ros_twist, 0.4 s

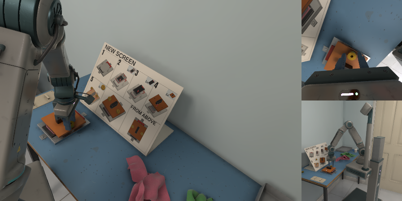R 306 333 54, 1 0 -100, -64 -77 -1, 36. Camera 171 -240 673, 52 56 -64, 80 -57 15

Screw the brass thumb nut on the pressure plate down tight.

twist: {linear: {x: 0.000, y: -0.001, z: 0.001}, angular: {x: 0.00, y: 0.01, z: -1.06}}
gripper: {position: 0.019}
